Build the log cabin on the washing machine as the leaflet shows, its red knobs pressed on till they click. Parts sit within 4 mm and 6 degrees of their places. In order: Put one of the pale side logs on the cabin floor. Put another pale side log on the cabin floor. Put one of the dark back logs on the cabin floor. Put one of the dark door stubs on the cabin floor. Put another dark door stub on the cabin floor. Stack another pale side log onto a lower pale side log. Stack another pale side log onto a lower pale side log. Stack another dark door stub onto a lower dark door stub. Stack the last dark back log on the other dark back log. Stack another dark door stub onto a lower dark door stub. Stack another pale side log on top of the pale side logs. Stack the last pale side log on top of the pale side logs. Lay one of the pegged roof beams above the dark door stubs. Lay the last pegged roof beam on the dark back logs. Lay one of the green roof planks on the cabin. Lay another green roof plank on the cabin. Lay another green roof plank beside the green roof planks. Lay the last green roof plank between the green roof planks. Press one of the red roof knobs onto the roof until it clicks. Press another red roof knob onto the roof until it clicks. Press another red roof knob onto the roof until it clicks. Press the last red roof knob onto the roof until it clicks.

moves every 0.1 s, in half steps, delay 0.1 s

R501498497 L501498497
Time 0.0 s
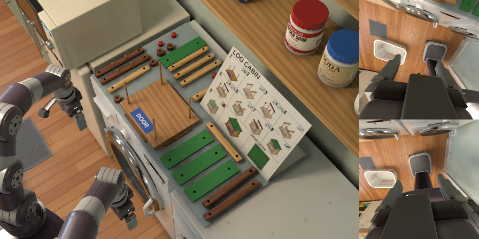C559 R448840374501600500564500423094e434750315 L402847460500600501564500423094e382755404

B502502500
B506508499
B512516497
R498500505 B518524495
B524531494
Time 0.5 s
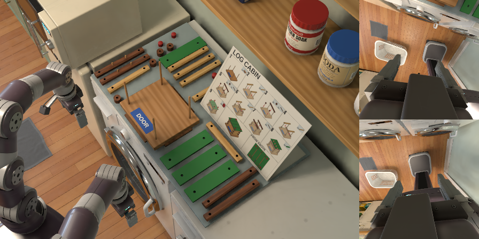C559 R448840377501600501563500423094e434750318 L403846464500600501564501423094e382755408

B529538494
B534544493
L499500503 B538548492
B541552491
B542554490
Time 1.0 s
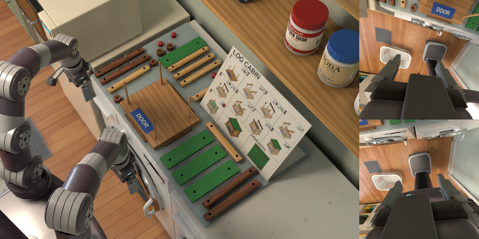C559 R448840405501600501561500421094e433750343 L405846492500600501562500421094e383755433

B544556490
B544557490
B543556490
B541553490
B539549491
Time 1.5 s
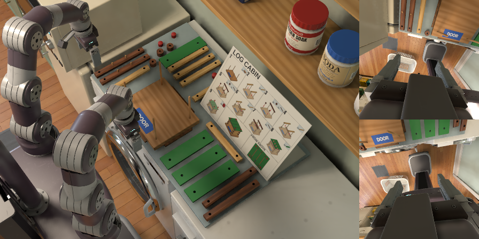C559 R450840440501600500559500419094e433750378 L411847529500600500559500419094e386755470

B536546492
B531540493
B526534494
B520527496
B515520497
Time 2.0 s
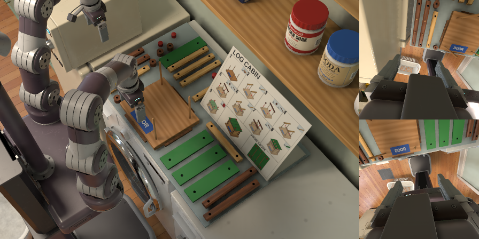C559 R452840464500600500556500417094e433750405 L415847554500600500557500418094e389755499

B509511498
hold
hold
hold
hold
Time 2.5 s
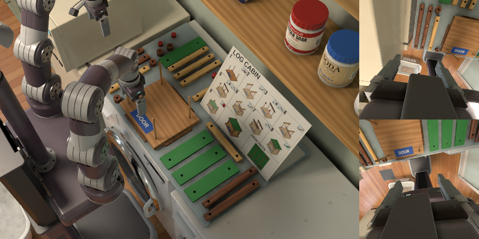C559 R453840469501600500556500417094e433750412 L416846559500600501556500417094e390755506

hold
hold
hold
hold
hold
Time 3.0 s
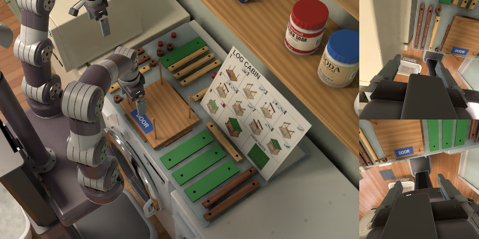C559 R453840470501600500556500417094e433750412 L416847560500600500556500417094e390755506

L503514490
L507534485500500503490
L513566476496498505500
L517592468495498506461
L520608462494498509500
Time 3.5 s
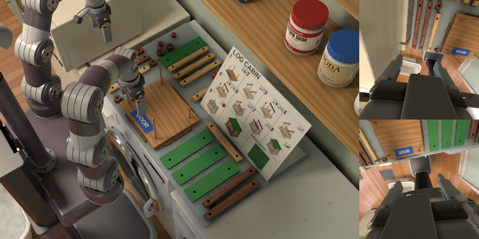C559 R453840470501600500556500417094e433750412 L418857557498600499557500418069e392757508

L520614459494498509481
L522616458495496506500
L520618459495496506500
L518614460496498508500
L518608463497498507500
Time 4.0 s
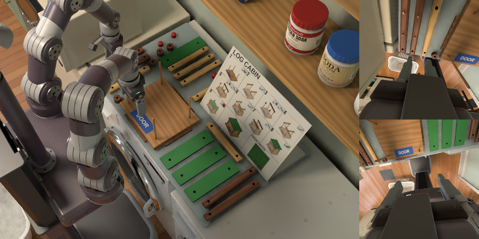C559 R453840470501600500556500417094e433750412 L424887547490599493559500419035e406769521

L515590470498498504500
L511570478497498502500
L505548487
L503530493
L500512497
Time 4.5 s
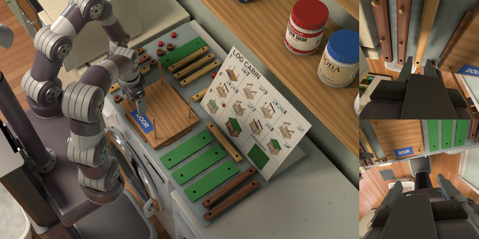C559 R453840470501600500556500417094e433750412 L427907541486598490560500420035e418785528

hold
L499498498
hold
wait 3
L498496497
hold
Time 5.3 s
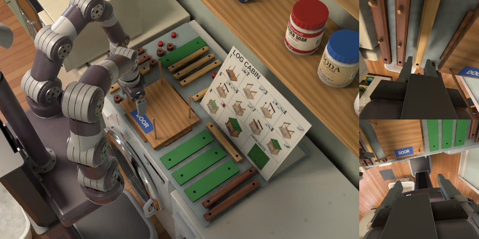C559 R453840470501600500556500417094e433750412 L427908542487599490560500420035e419787528

hold
hold
L500512497
L500528497
L499536498
L499534498
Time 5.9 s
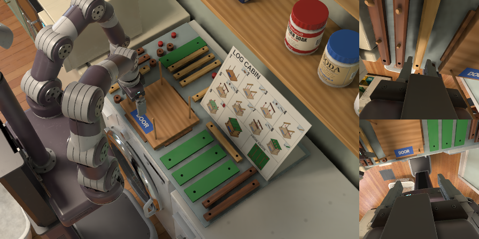C559 R453840470501600500556500417094e433750412 L427910541487599490560500420035e420789529

L499526498
L498518497
L499508498
L500502497
hold
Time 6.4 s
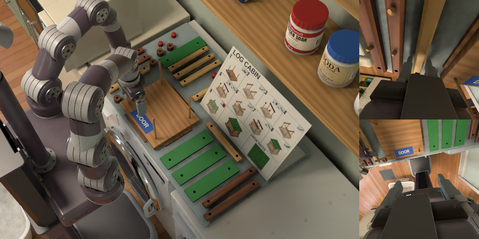C559 R453840470501600500556500417094e433750412 L427917541487599490560500420035e421794531

L499498498500500500465
hold
hold
hold
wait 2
L500480497
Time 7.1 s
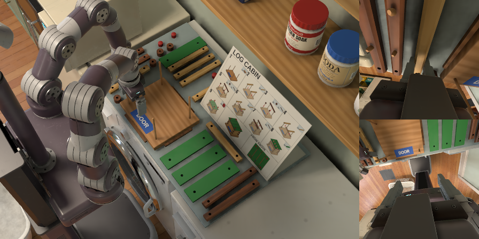C559 R453840470501600500556500417094e433750412 L427917541487599490560500420025e421795531

L500458497
L502426499503502498500
L503402498505502497500
L512384486508500494500
L523378477510500490500
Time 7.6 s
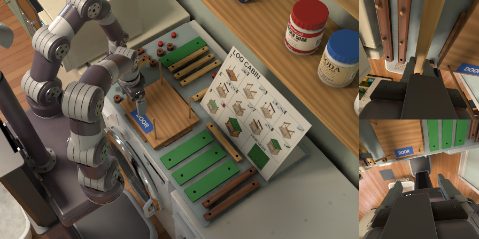C559 R453840470500600500556500417094e433750412 L428901541489599493559501419025e417783526

L532376465508502490500
L536378457504502492500
L538380453499502498500
L540384452495502503500
L540400450490502507500
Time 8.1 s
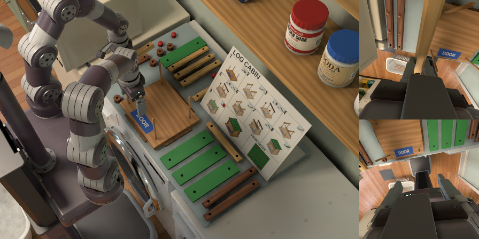C559 R453840470501600500556500417094e433750412 L436869532494600499558502419025e406761505

L539426448489502508500
L534472454491502509500
L528516463493500507500
L515548477495500506500
L505560489
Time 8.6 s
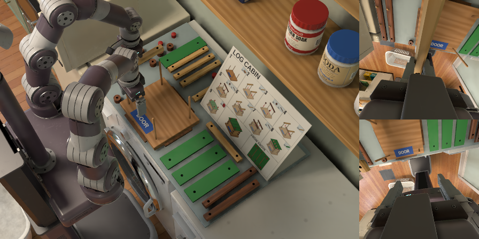C559 R453840469501600500556500417094e433750412 L445861521487599492557501418025e407758498

L500550497498500501500
L499532498
L499514498
hold
hold
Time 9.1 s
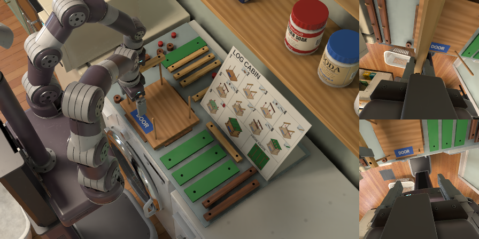C559 R453840470501600500556500417094e433750412 L445870520486599490557500418025e413763502

L499498498
hold
L499502498
L496506498502502499500
L496508498
L498508497
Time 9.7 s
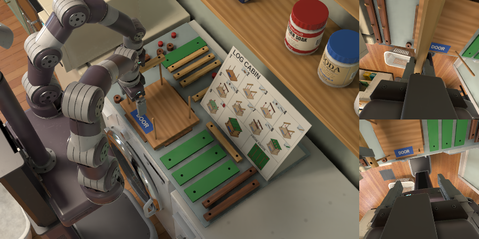C559 R453840470501600500556500417094e433750412 L445871520486599491556501417025e414763502

L498508497
L499508498
L499508498
L499508498
hold
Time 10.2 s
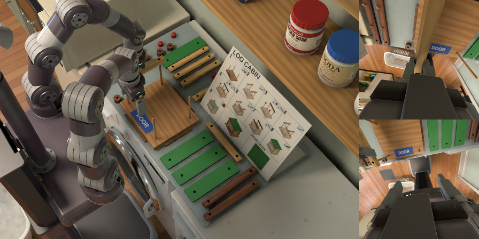C559 R453840470501600500556500417094e433750412 L445874520486599491556501417025e415765502

hold
hold
L499514498
L499536498
L499564498
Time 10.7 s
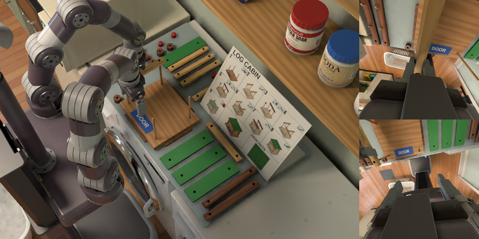C559 R453840470501600500556500417094e433750412 L445877520486599491556501417025e416765503

L499586498
L499596498
L499596498
L497582500
L496566498
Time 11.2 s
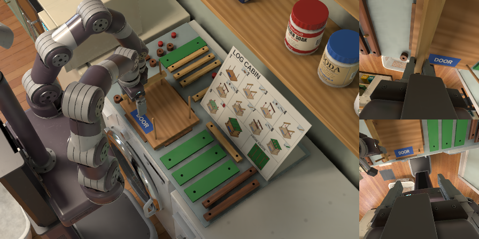C559 R453840470501600500556500417094e433750412 L445900520485598491556501417025e427779509

L499548498
L499534498
L499522498
L499514498500500500510
L499506498
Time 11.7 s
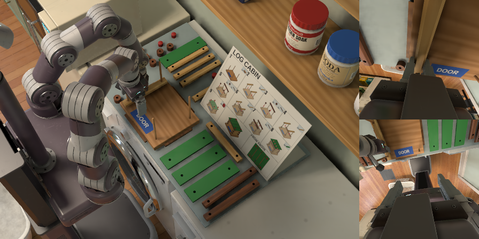C559 R453840470501600500556500417094e433750412 L445910520486599491556501417025e432788513

hold
hold
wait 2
R511508492 L499484498
R526522484498500501500 L499466498
R548540471 L506450498
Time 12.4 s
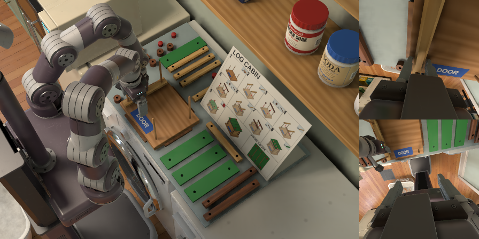C559 R455842469500600500556500417094e434750412 L445909520486599491556501417035e432788513

R569554459498500504491 L518442497502500499500
R586562452498500504500 L538430495502500496500
R592566450498498504476 L563420495504500495500
R594566449497498502500 L586426501504500492500
R592566447497500502479 L603442508506500491500
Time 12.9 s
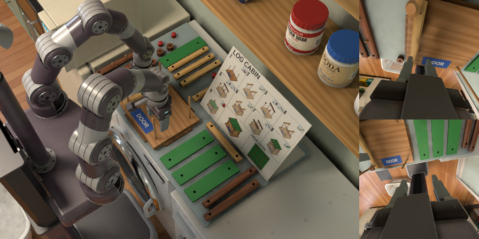C559 R475857459495600498557501418065e443753419 L455892520489599494556501417035e428778507

R594566449497500502500 L611470519506500488500
R594566449496498501491 L615494531508500487500
R592568450496498501500 L610514545508498487500
R592568450497500502500 L604528557508500487500
R592566450497500502500 L593542566510500486500
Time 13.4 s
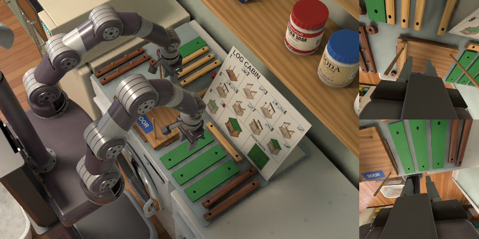C559 R499875446491600495557501418035e464762425 L484888528499600500557501418035e436783506

R592566450497498502500 L582550572510500486500
R592568450496498501500 L569554574508500487500
R590568451496500501500 L555554571506500488500
R587570453497500502500 L540548557
R580568458497498502500 L523540540
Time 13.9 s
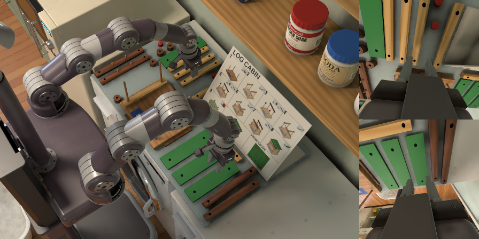C559 R523892433487599492557501418035e487780423 L503901546508600506557500418035e445806514

R565558464 L511532522502500496500
R546546472497498500500 L501526509
R524534485 L496514501
R507526495
R498514501
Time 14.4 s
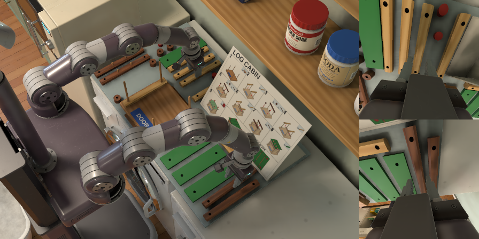C559 R536906426485598490558501419035e500797420 L506907550509599507557500418035e447817517

hold
hold
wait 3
R497496500 L496498501
hold
R497496500
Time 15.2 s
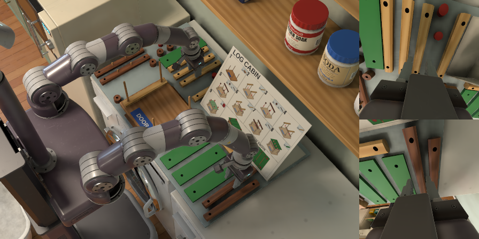C559 R536907426486599490558500419035e500798420 L505907550509599507557500418035e447816517

hold
hold
L498514501
L500530503
L497538502
L497534502
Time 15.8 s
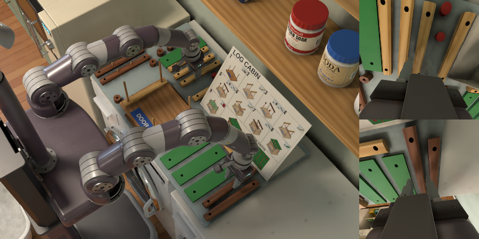C559 R536907426486599490558500419035e500798420 L506911550509599506557500418035e447820517

L497528500
L497520500
L497508500
hold
L497498500
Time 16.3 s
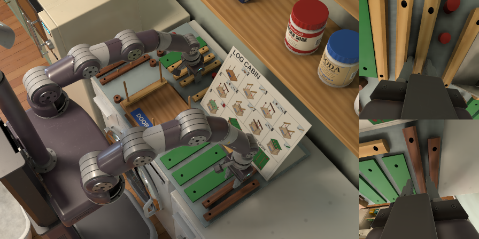C559 R536907426486599490558500419035e500798420 L506917550509599507557500418035e447825518

L497498500500500500465
hold
hold
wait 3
L497482500
L496460498
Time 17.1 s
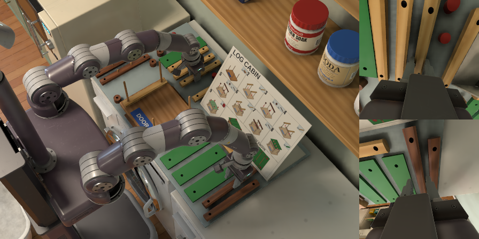C559 R536907426486599490558500419035e500798420 L506917550509599507557500418025e447826518

L496430498502500499500
L494406495502500499500
L492386489502500496500
L492376481503500493500
L488374472503500493500
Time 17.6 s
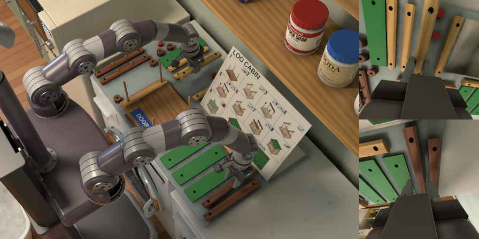C559 R536907426486598490558500419035e500798420 L505899549511599508557500418025e445808516

L485374464503500493500
L479380453503500493500
L477384443503500493500
L472392432501500494500
L467398425499500496500
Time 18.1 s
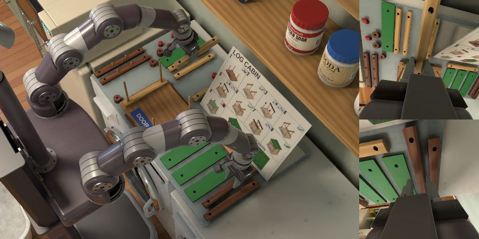C559 R536907426486598490558500419035e500798420 L501868539519598512557499418025e434781506

L463408416
L459418407
L456432396495502503500
L453446391493502505500
L449470386493500507500
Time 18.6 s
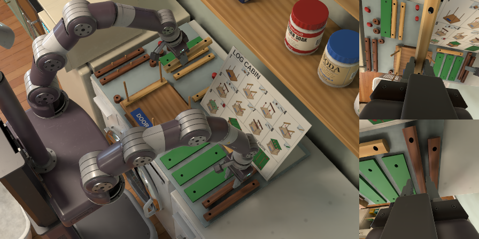C559 R536907426486598490558500419035e500798420 L493847519521597512557498418025e419763492

L447494383494500509500
L452530390495500511500
L456562403495500511500
L465588429497500510500
Re500504500 L475598454497500507500e543520484
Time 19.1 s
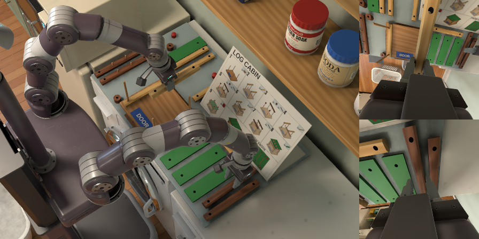C559 R536907426486599490558500419035e500798420 L480848489513599508557499418025e412759482

L485590476498500504500
L492570489
L495550496
R496496501 L494530499500500500500
L496514501
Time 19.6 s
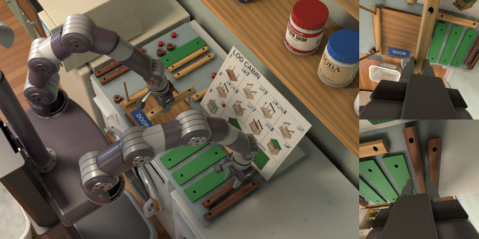C559 R537907426486599490558500419035e500798420 L477869482510599507557500418025e421764479

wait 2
L497498500
hold
L497502500500502500500
L497508502
L497510502
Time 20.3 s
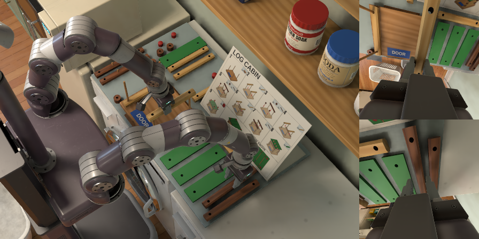C559 R536907426486599490558500419035e500798420 L477871482509599507557500418025e423765479

L498510501
L498510501
L497510500
hold
hold
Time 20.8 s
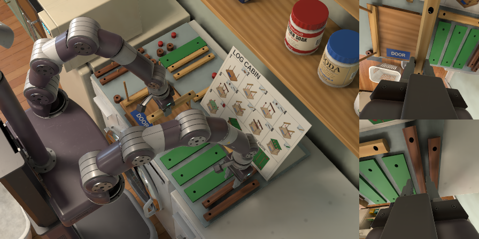C559 R536907426486599490558500419035e500798420 L477874482509599506556500417025e424767479

hold
L497514502
L497534502
L497564500
L497584500
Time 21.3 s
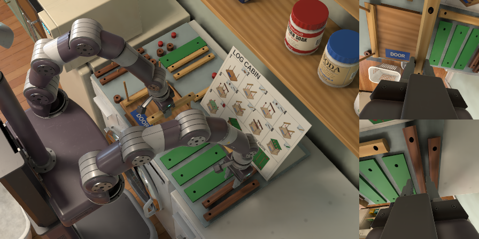C559 R536907426486599490558500419035e500798420 L477878482509599506556500417025e426769479

L496596501
L496594501
L496580501
L496564501
L496546501
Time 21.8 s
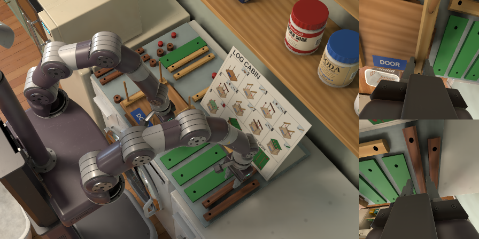C559 R536907426486599490558500419035e500798420 L477901482509599506556500417025e438783479

L496534501
L498522501
L497514500500500500510
L497506500
hold
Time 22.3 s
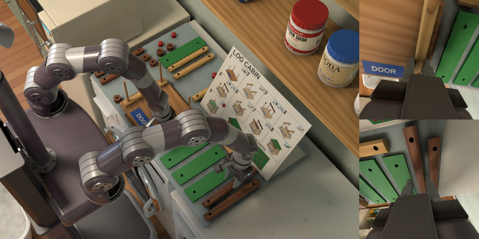C559 R536907426486599490558500419035e500798420 L477910482509599506556500417034e442790479

hold
hold
hold
R499514498
R500530497
R499538498
